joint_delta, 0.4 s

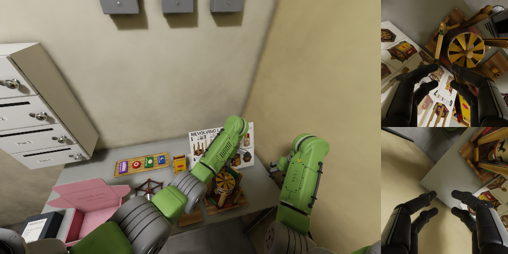R joints 29 -17 78 59 123 144 33, 460 -410 224, 12 -6 -99, 49 87 0, 26, tips 18 -21 147, 18 21 147, -18 20 146, -18 -21 146. L joints -39 55 -4 58 128 138 131, 545 -179 210, 1 -1 -100, -82 57 -1, 23, tips 19 19 146, 18 -19 147, -18 -20 146, -18 19 147. Torso joints 836. Base. Camera 117 -2 839, 74 2 -67, 2 -100 0

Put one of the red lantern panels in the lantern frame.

R501500500500501499500500t500500500i500500500m500500500r500500500 L592420546581407615495501t500500500i500499500m500499500r500500500 B500500500
